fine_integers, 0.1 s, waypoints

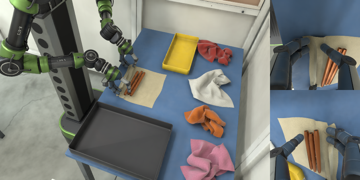R 344 -144 31, 47 0 -88, -88 0 -47, 50, tips 0 -34 145, 12 33 147, -12 33 146. L 297 65 21, 24 0 -97, 97 -1 24, 23, tips 0 21 145, 12 -19 147, -12 -19 147. Base. Camera 672 -813 892, -24 61 -75, 93 37 0
34392,-14374,3130,-19510,19503,-4853,4988,0,-3425,14537,1151,3256,14652,-1152,3289,14642,29678,6475,2121,21006,20827,2530,2287,0,2069,14542,1152,-1932,14658,-1151,-1925,14679,0,0,0

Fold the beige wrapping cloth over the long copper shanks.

33681,-14452,3010,-19544,19483,-4748,5086,0,-3430,14532,1152,3539,14691,-1151,3328,14677,29679,6489,2100,21007,20826,2525,2297,0,2125,14559,1152,-2018,14749,-1151,-1958,14689,-15,-13,-1
